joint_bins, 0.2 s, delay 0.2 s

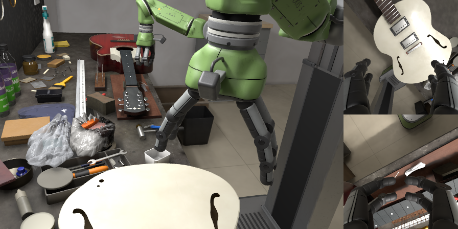R joints 32 19 18 71 129 138 32, 495 -451 104, 0 1 -100, 44 90 1, 16, tips 18 -17 131, 18 16 131, -18 16 131, -18 -16 131. L joints 32 25 59 29 120 148 -130, 537 484 268, 0 0 -100, 79 -61 0, 126, tips 18 74 147, 18 -74 147, -18 -74 147, -18 74 147. Torso joints 765. Camera 684 794 486, -23 -87 -44, -97 22 6

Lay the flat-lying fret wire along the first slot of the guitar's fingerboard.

130 130 126 126 130 125 128 33 128 128 128 128 128 128 128 128 128 128 128 128 128 128 128 128 128 128 128 255 128 128 128 128 128 128 128 128 128 128 128 128 128
